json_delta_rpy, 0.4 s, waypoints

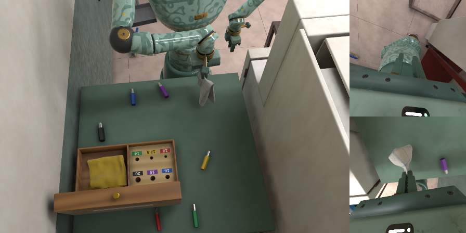R 370 -84 1028, 4 1 -100, -21 -98 -2, 3. L 39 257 701, 0 0 -100, 99 -16 0, 24. Base. Camera 1073 -476 2086, -47 17 -87, 38 93 -2

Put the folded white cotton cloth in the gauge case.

{"right": {"position": {"x": 84.1, "y": -131.7, "z": 14.0}, "rotation": {"roll": 11.8, "pitch": -11.5, "yaw": -24.5}, "grip": 0.00}, "left": {"position": {"x": 0.0, "y": -0.2, "z": 0.1}}, "base": {"forward": 0.1, "left": 0.0, "turn_left": 0.0}}
